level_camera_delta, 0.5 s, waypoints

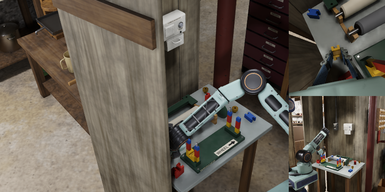R -4 1324 1100, -18 89 41, 92 0 39, 29. Base. Camera 2114, -5 65 75, 100 8 0

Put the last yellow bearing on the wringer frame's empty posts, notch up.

R500410500500496500471 B500500500
